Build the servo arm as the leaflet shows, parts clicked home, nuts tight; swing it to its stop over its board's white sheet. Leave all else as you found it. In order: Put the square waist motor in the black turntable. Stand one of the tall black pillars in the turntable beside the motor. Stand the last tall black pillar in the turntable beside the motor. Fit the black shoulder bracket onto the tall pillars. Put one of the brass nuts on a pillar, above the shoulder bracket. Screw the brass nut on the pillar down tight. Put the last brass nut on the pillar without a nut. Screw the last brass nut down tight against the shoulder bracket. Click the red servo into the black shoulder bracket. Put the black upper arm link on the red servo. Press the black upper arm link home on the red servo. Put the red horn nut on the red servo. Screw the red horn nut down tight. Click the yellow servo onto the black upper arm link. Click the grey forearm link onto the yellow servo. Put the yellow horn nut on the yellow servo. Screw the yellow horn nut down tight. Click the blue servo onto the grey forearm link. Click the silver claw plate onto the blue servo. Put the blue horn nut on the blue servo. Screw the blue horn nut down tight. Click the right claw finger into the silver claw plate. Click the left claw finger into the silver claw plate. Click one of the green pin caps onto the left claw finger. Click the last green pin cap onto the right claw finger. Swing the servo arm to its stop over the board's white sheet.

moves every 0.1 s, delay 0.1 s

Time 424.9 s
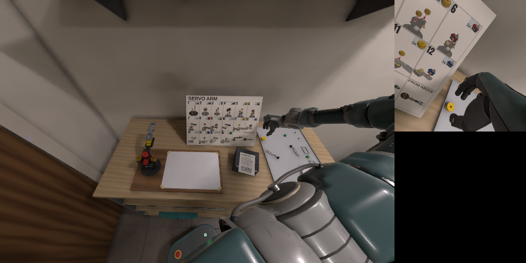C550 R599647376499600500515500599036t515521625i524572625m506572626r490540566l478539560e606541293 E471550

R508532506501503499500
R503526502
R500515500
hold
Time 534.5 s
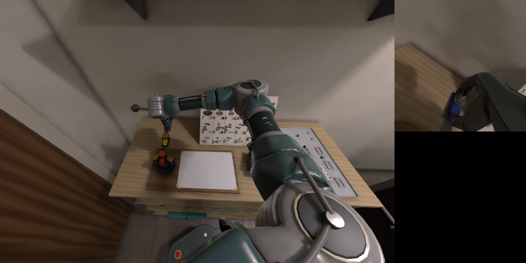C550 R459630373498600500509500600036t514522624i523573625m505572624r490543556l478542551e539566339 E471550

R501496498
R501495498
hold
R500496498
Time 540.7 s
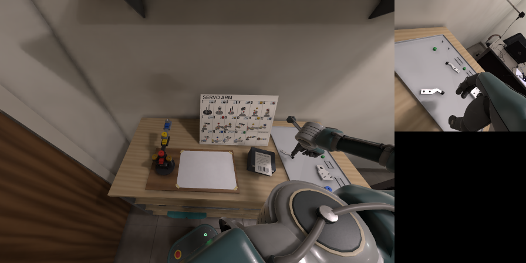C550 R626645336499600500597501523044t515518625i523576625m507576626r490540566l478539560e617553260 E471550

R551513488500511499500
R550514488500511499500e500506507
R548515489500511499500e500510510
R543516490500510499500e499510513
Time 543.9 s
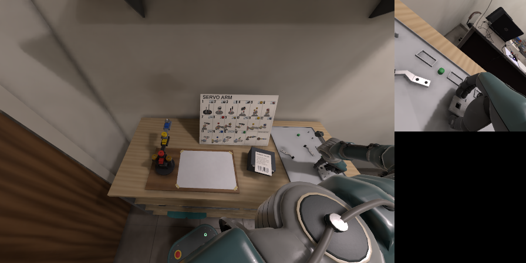C550 R664668329500600500600500495044t515518625i523576625m507576626r490540566l478539560e614560275 E471550

Rt500513500i500489500m500487500
Rt500507500i500489500m500494500
Rt500501499i501500500
Rt501512497i499497499m499494497r500500499l501500499
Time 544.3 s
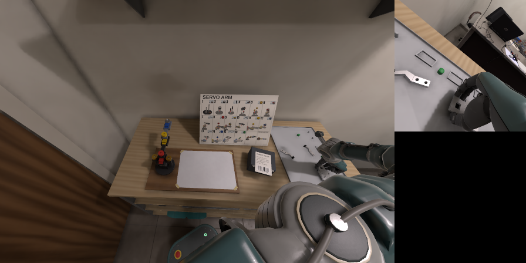C550 R664668329500600500600500495029t515524625i524568626m507568627r490540566l478539560e614560275 E471550

Rt502524492i499493497m499489495r500500497l501500497
Rt503531489i498487496m499486494
Rr500500497
R498496499t502528490i498486496m499485494r500500497l501500497
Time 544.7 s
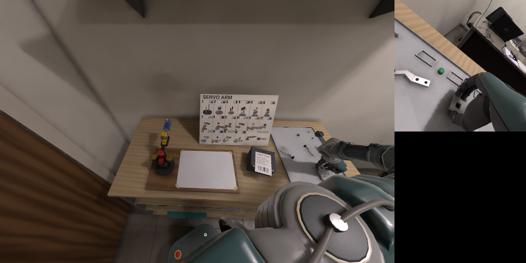C550 R664668329500600500600500495027t516527624i524568625m506568626r490540564l479539557e614560275 E471550

R498493499
R499488499r500500497
R499484499r500500497l500500498
R498488499
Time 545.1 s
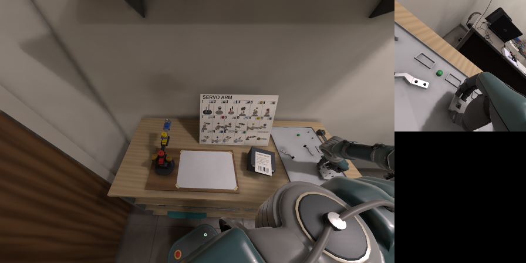C550 R664664329500600500600500495027t516527624i523568625m506568626r490540560l479539555e615559273 E471550

Rm500485494r500501497l500500498
hold
hold
Rt501528490r500501499l500501499
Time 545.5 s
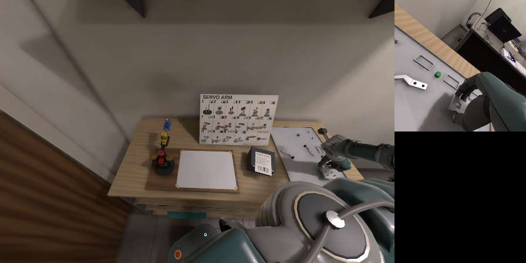C550 R664663329500600500600500495027t516527624i523568625m506568626r490541558l479539553e615558271 E471550

hold
R492493500500498500500
R482484503500493500500r499501499l500501499
R471479505500488500500
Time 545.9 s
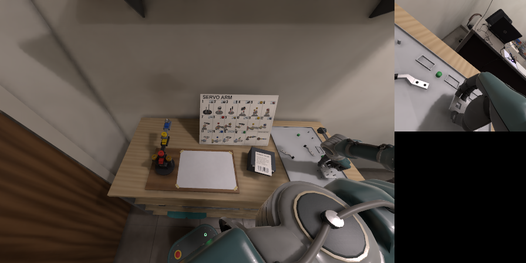C550 R661659329500600500600500500027t515527624i523568625m506568626r490541557l478540552e616557268 E471550

R460478507500483500500e503493479
R454479509499480500500
R451481511499479500500
R450483511499478500500
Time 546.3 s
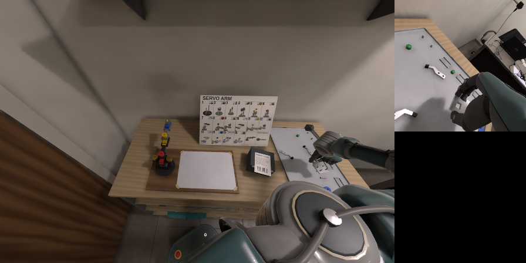C550 R645653333501600500597499524027t515527624i523568625m506568626r490542556l478541551e617555261 E471550

R449483511500478501500
R449484510500478501500
R449485511500478500500
R449486511500478500500e499498502
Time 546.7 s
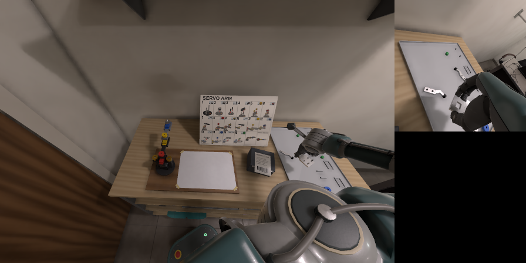C550 R623646338501600499584499554027t515527624i523568625m506568626r490542556l478541551e617551257 E471550

R448486511499478500500e500499502
R449486511499478500500
R448486512500478501500
R448487511500478501500
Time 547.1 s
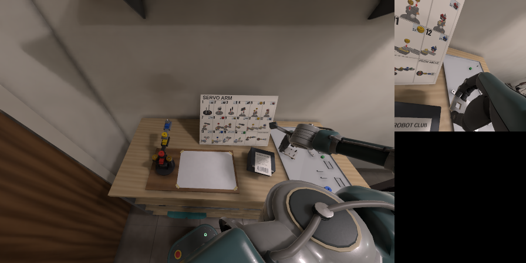C550 R602639343502600499561499579027t515527624i523568625m506568626r490542556l478541551e617549258 E471550

R448487511500477500500
R448487511500477500500
R448487511500478500500
R448488511500478500500e499506519
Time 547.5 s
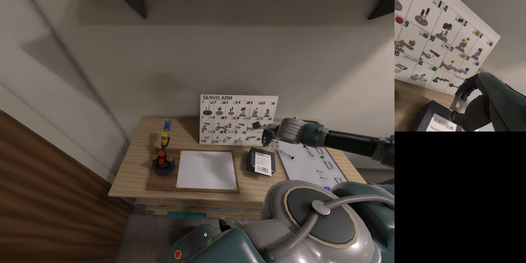C550 R579633348503600500531500595027t515527624i523568625m506568626r490542556l478541551e616549264 E471550

R449488511500478500500
R449487512501478500500
R448488511501477500500
R447488511500477500500
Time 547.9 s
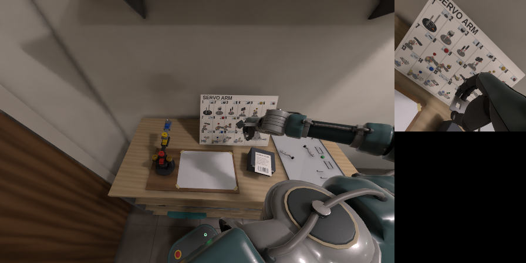C550 R557628353503600501498499600027t515527624i523568625m506568626r490542556l478541551e615551274 E471550

R448489511500478500500
R449489511500478500500
R449489510500477500500
R448489510501477500500
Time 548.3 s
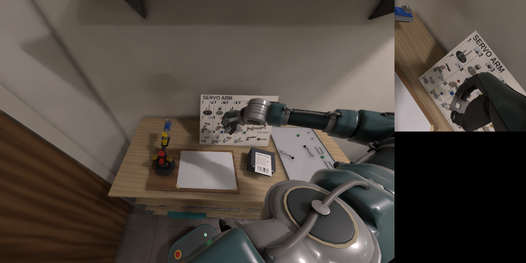C550 R534623358504600501464500593027t515527624i523568625m506568626r490542556l478541551e610555289 E471550

R448490510501478500500
R448490510501478500500
R448490510501477500500
R448491510501477500500
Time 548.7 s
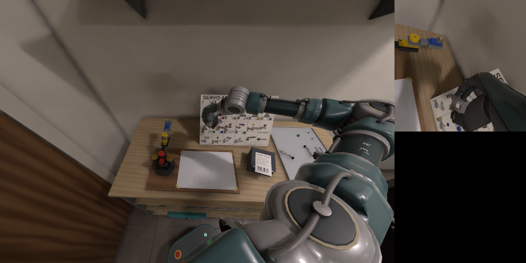C550 R511619363503600503434500575027t515527624i523568625m506568626r490542556l478541551e601560305 E471550

R448491510501478500500e467506534
R448492510500478500500e464503533
R449492510500477500500
R449494509501477501500
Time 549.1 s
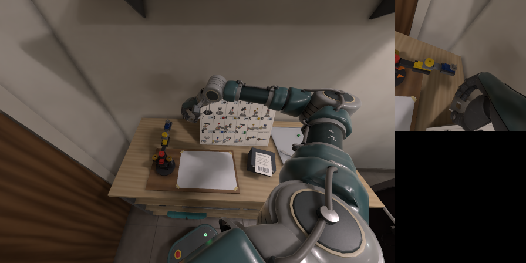C550 R489616368503600504413501548027t515527624i523568625m506568626r490542556l478541551e586563320 E471550

R449495509501477501500
R452498509501479500500
R457501508501481500500
R467506506501485501500
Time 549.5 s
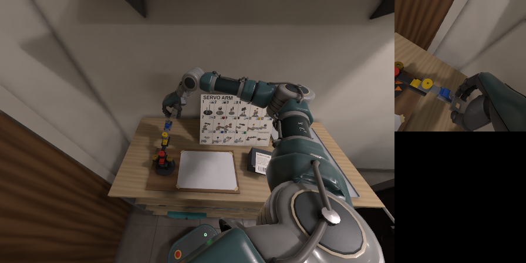C550 R467614372501600505401500517027t515527624i523568625m506568626r490542556l478541551e567566331 E471550

R479512503501491501500
R491512500501496500500
R497506499
hold
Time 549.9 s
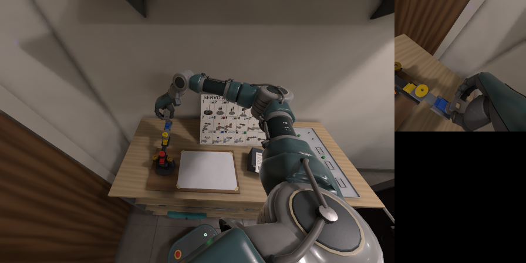C550 R460619374500600505400500505027t515527624i523568625m506568626r490542556l478541551e556569334 E471550

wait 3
R500499498
R501499498
hold
hold
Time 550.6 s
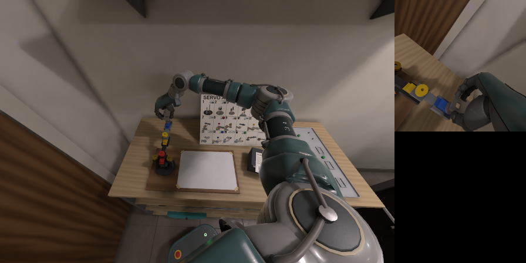C550 R460619374500600505400500505027t515527624i523568625m506568626r490542556l478541551e556569335 E471550

hold
R500502498
R500505497500501500500
R500508497
R500508498
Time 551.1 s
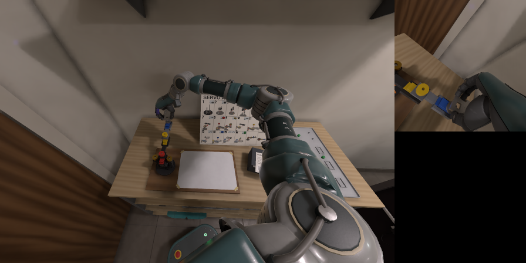C550 R460620374500600505400500505027t515527624i523568625m506568626r490542556l478541551e556570334 E471550

R500506498
R499503498
R499503499e499500500
R500503499e500499500
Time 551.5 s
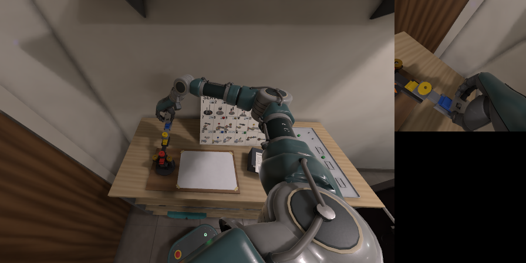C550 R460623373500600505400500506027t515527624i523568625m506568626r490542556l478541551e556571334 E471550

R500502499
R500502498
R500502498
hold
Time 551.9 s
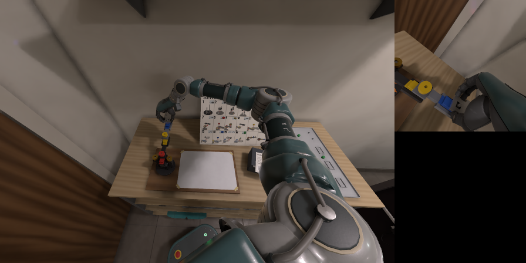C550 R460624374500600505400500506027t515527624i523568625m506568626r490542556l478541551e556571334 E471550

R499500498
hold
Rt502521494i499489497m500488495r500501500
R500500498t500507499i500496500m500496499
Rt500499500i500501500m500501500r500499500
Rt500499500i500502500r500499500
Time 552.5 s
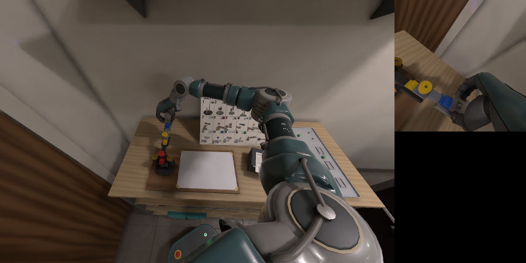C550 R460625374500600505400499506028t514526624i523568625m506568626r490542556l478541551e556571334 E471550

Rt500499500i500502500m500502500
Rt500498500i500502500m500502500
Rt501494500i500505500m500506500r500500501l500500501
Rt501493500i500507500m500507500r500498503l501498503
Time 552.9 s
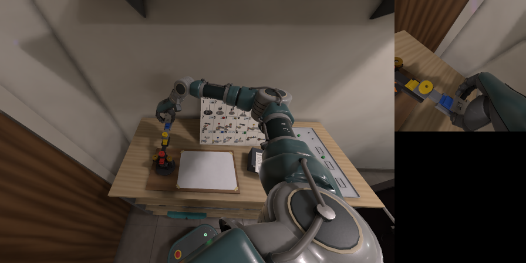C550 R460625374500600505400500506033t514523625i523571625m506571626r490541556l478541551e556571334 E471550

Rm500505499r500499506l501498505
Ri500502500r500499504l500499503
R499497499r500500503l500500502
R499490499r500500502l500501503
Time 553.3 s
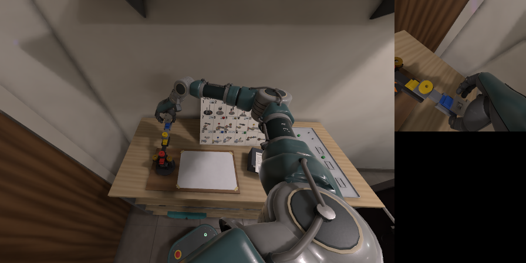C550 R460625374500600505400500506045t515517625i523577625m506577625r490540561l478539555e556571334 E471550

R500483499r500500502
R500481500497501500500r500500502
R500483501495502500500r500500502l500500501
R499489500r500500502
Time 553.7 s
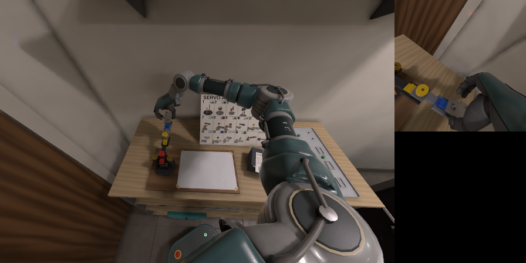C550 R460618374500600502400500507045t515517625i523577625m506577625r490540564l478540558e556569335 E471550

R499495499499501500500t500501500r500500502l500499501
hold
hold
R500501498t500503500i501498500m500498500l501500501
R500503498t500508500i501492500m500492500
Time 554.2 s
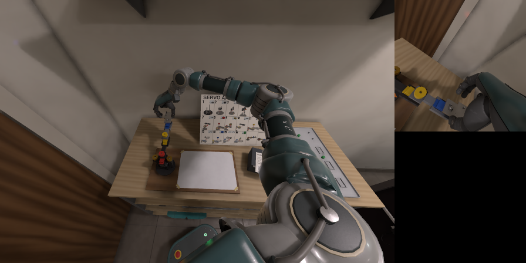C550 R460616374500600500400500508045t515517625i523577625m506577625r490540566l478539559e555568335 E471550

R500504498t500512500i500488500m500488500
R499503499t500512500i500488500m500488500
R499503499t500503500i500498500m500499500
R499503498t501511497i499494499m500495499r500500498l500500498
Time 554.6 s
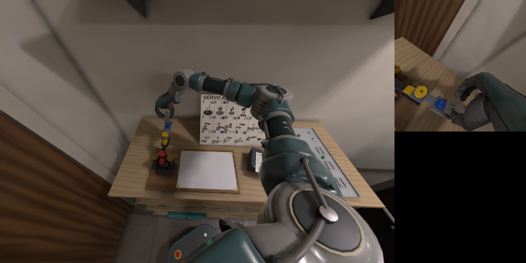C550 R460618374500600500400500508023t515528625i524566625m506566625r490540566l479539560e555569335 E471550

R500503498t500503500i500497500m500496500r500501500l500500499
R500503498t501508498i499495499m500495499r500500499
R500505498t499497501i501500500m500500501r500500501l500500501
R500506498t500503499i500498499m500498499
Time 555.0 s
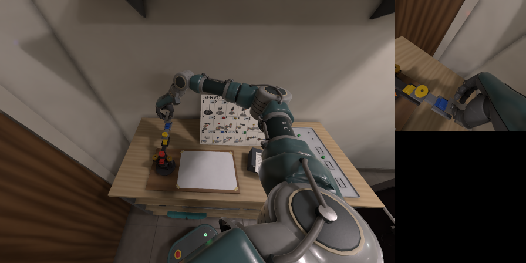C550 R460620374500600500400500508012t516534624i523561625m506561625r490540565l479539559e555570335 E471550

R500506499t501511497i499494499m500494498r500500498l500500498
R499505499t500501500i499500500m500499500r500500501l501500500
R499505498t500506498i499498499m500497499r500500498l500500499
R499505498t499491502i501504501m500503501r500500502l500500502
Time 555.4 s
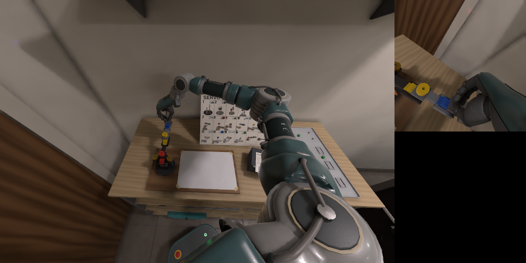C550 R460622374500600500400500508003t516540622i523557624m506558624r490540565l479539558e555571334 E471550

R499507498t499491502m500502501r500500501l500500501
R499509498t499490503i502504502
R501512498t499490503i501505502
R501514498t499490503i501505502m500501501e499502500
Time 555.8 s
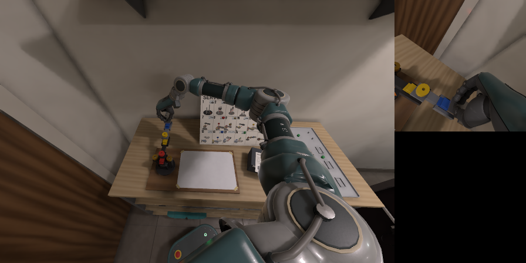C550 R459623375499600501400499508008t515537623i523558624m506560625r490540566l479539560e554572335 E471550

R501516498t499489503
R501518498i501506502
Rt499489502i501507502m500501500
R502517497t500488502
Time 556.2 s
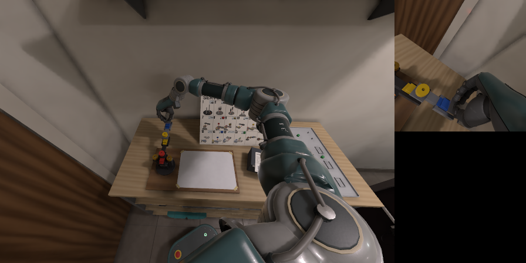C550 R459624376499600501400499508010t515535624i523559625m506561625r490540566l479539560e553572336 E471550

Rt500488503i501507502
Rt500488503i502508502
Rt500488503
R502512497t500487503i502509502
R502507497
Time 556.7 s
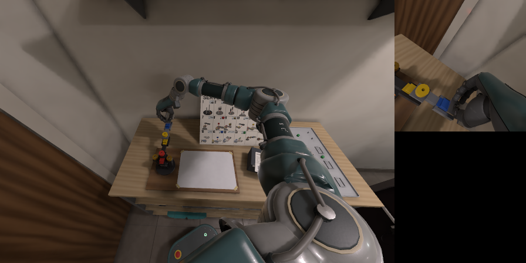C550 R459624376499600501400499508011t515535624i524560625m506561625r490540566l479539560e553572336 E471550

R502504498t500486503i501508502
R503500498i499497499
R504498498i499494498
R503495498t499492501i499494499
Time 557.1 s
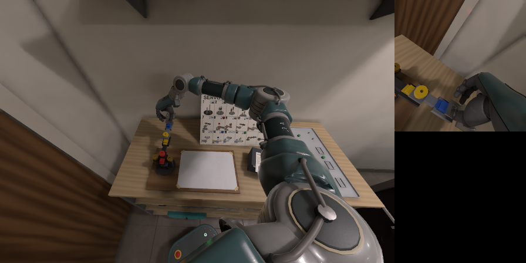C550 R460622375500600500400500508022t515527626i525566626m506561625r490540566l479539560e554571335 E471550

R500486497500500500500t500504499
R499480497t500509498
R499486498t500510498
hold
